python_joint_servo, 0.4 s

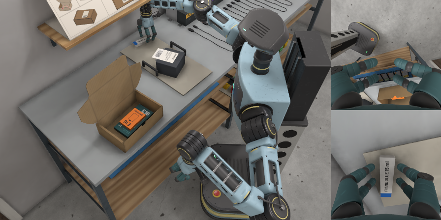R joints 106 52 -122 42 -66 84 38, 556 -523 34, 4 5 -100, -62 79 1, 46, tips 19 -31 131, 19 32 131, -19 32 131, -19 -31 131. L joints 141 99 -108 127 -67 116 67, 299 359 150, -1 -14 -99, 87 49 -8, 28, tips 19 22 109, 19 -22 109, -19 -22 109, -19 22 109. Torso joints 542. Base. Camera 317 868 1122, 7 -62 -78, -100 -7 -3
right.servo_j([1.858, 0.903, -2.124, 0.730, -1.155, 1.461, 0.661])
right.gripper.move(0.046)
right.move_thumb(0.019, -0.031, 0.131)
right.move_index(0.019, 0.032, 0.131)
right.move_middle(-0.019, 0.032, 0.131)
right.move_ring(-0.019, -0.031, 0.131)
left.servo_j([2.455, 1.732, -1.884, 2.224, -1.170, 2.017, 1.168])
left.gripper.move(0.028)
left.move_thumb(0.019, 0.022, 0.109)
left.move_index(0.019, -0.022, 0.109)
left.move_middle(-0.019, -0.022, 0.109)
left.move_ring(-0.019, 0.022, 0.109)
torso.move(0.542)
base.move(0.000, 0.000, 0.000)

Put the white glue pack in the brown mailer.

right.servo_j([1.808, 0.820, -2.134, 0.639, -1.158, 1.475, 0.678])
right.gripper.move(0.030)
right.move_thumb(0.019, -0.021, 0.131)
right.move_index(0.019, 0.024, 0.131)
right.move_middle(-0.019, 0.024, 0.131)
right.move_ring(-0.019, -0.023, 0.131)
left.servo_j([2.455, 1.733, -1.883, 2.225, -1.169, 2.018, 1.169])
left.move_middle(-0.019, -0.022, 0.110)
